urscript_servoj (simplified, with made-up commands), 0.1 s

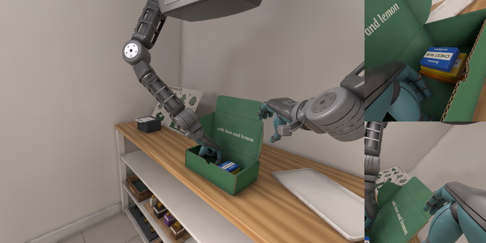R joints -37 76 -71 107 43 63 -42, 18 -243 1024, 46 41 -78, 42 68 60, 66, tips 15 8 124, 21 88 126, 4 89 125, -12 90 122. L joints -30 13 -58 77 109 29 -107, 32 -32 797, 0 -1 -100, -81 59 0, 30, tips 12 -23 124, 23 -67 125, 6 -68 125, -10 -41 65. Torso joints 722. Base. Camera -508 -445 1185, 65 71 -29, 74 -67 3
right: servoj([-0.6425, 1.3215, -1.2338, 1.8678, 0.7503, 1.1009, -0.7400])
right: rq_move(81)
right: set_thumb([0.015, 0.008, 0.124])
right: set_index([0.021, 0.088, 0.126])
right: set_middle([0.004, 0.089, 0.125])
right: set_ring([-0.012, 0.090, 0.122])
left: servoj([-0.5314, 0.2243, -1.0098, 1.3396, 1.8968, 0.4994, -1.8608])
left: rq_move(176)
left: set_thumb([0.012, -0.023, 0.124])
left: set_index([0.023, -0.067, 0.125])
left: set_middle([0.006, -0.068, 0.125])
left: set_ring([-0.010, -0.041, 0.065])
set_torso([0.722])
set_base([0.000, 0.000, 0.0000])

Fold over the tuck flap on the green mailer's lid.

right: servoj([-0.6887, 1.3014, -1.2278, 1.9405, 0.8611, 1.1279, -0.8057])
right: rq_move(136)
right: set_thumb([0.015, 0.020, 0.124])
right: set_index([0.021, 0.077, 0.126])
right: set_middle([0.004, 0.077, 0.125])
right: set_ring([-0.012, 0.078, 0.122])
left: servoj([-0.5220, 0.2185, -1.0099, 1.3084, 1.8460, 0.4949, -1.8043])
left: set_thumb([0.015, -0.025, 0.125])
left: set_index([0.023, -0.069, 0.126])
left: set_middle([0.006, -0.069, 0.125])
left: set_ring([-0.010, -0.040, 0.064])
